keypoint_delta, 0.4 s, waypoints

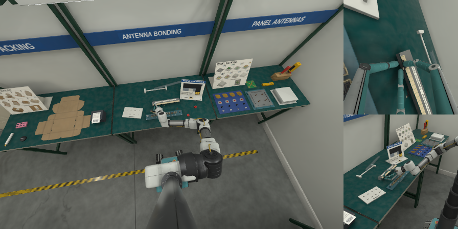R -185 1130 618, -34 61 71, 66 -39 65, 15, tips 0 -13 199, 12 7 199, -13 7 200. Base. Camera 1160, 0 91 41, 100 0 0

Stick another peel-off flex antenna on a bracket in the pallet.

R484471529526552440527557454t500501500i500500500m500500499
